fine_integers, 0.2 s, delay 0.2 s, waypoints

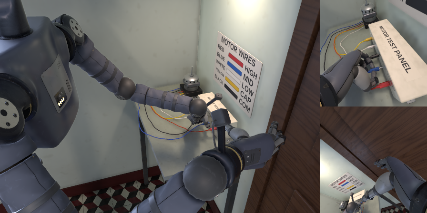R 593 -121 444, 9 96 -26, 100 -10 -1, 96, tips 15 -12 123, 21 106 124, 4 106 125, -13 107 122, -28 104 102. L 579 372 37, 42 5 -91, 36 -93 11, 1, tips 17 -35 106, 19 -56 108, 7 -45 63, -10 -43 56, -22 -42 51. Camera 413 -597 841, -4 81 -58, 100 3 -2
59281,-12084,44415,-14844,-13353,-11275,9600,1494,-1202,12307,2111,10563,12425,394,10632,12533,-1255,10667,12163,-2814,10435,10223,57946,37235,3688,29806,5942,6684,79,1729,-3495,10603,1911,-5647,10785,662,-4501,6307,-1048,-4268,5588,-2202,-4184,5109

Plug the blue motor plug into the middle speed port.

59252,-12170,44419,-14846,-13348,-11279,9600,1492,-1200,12307,2112,10562,12425,393,10631,12533,-1256,10666,12164,-2815,10434,10224,58571,37422,3688,29808,5934,6703,0,1827,-4175,10294,1990,-5087,10498,665,-4427,6386,-1068,-4288,5546,-2159,-4189,5128
